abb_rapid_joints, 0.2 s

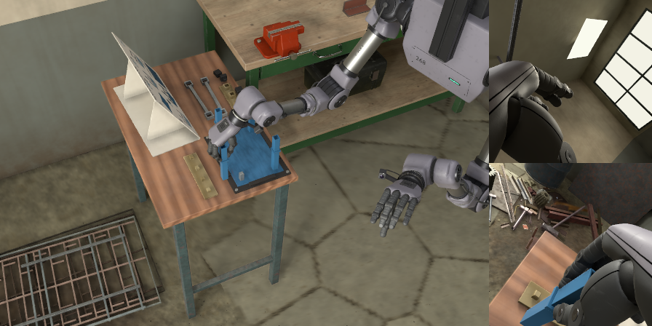R joints 25 9 85 0 -74 14, 612 -361 168, 0 0 -100, 96 -26 1, 14, tips 15 31 124, 22 60 125, 5 59 125, -12 41 57, -27 38 52. L joints 20 9 124 158 47 -167, 627 257 480, 83 35 -43, -44 -4 -90, 96, tips 15 12 123, 26 -105 124, 5 -106 125, -16 -106 122, -40 -102 103. Torso joints 547. Base. Camera 1343 612 1569, -42 -49 -76, -77 64 1
T_ROB_R: MoveAbsJ [24.9,9.1,85.4,-0.3,-74.1,14.1], vmax, fine, tool0;
T_ROB_R: g_MoveTo 13.8;
T_ROB_R: Set_thumb [15.2,30.5,123.9];
T_ROB_R: Set_index [21.6,59.7,125.1];
T_ROB_R: Set_middle [5.0,58.9,125.4];
T_ROB_R: Set_ring [-11.6,40.9,57.1];
T_ROB_R: Set_little [-27.3,38.4,52.5];
T_ROB_L: MoveAbsJ [20.3,8.9,124.2,158.1,47.4,-166.5], vmax, fine, tool0;
T_ROB_L: g_MoveTo 96.0;
T_ROB_L: Set_thumb [15.0,12.0,123.1];
T_ROB_L: Set_index [25.9,-105.4,124.4];
T_ROB_L: Set_middle [5.0,-106.2,125.3];
T_ROB_L: Set_ring [-16.1,-106.3,121.7];
T_ROB_L: Set_little [-39.7,-102.0,103.2];
Set_torso [547.5];
Set_base [0.0,0.0,0.0];

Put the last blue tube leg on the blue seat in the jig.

T_ROB_R: MoveAbsJ [18.8,9.1,97.2,-0.3,-80.2,15.0], vmax, fine, tool0;
T_ROB_R: g_MoveTo 0.5;
T_ROB_R: Set_thumb [19.1,62.1,110.2];
T_ROB_R: Set_index [20.6,43.8,118.9];
T_ROB_R: Set_middle [5.0,41.0,115.7];
T_ROB_R: Set_ring [-11.4,40.9,56.9];
T_ROB_R: Set_little [-27.1,38.5,52.4];
T_ROB_L: MoveAbsJ [20.4,8.8,124.1,157.9,47.3,-166.5], vmax, fine, tool0;
Set_base [0.2,-0.2,0.0];
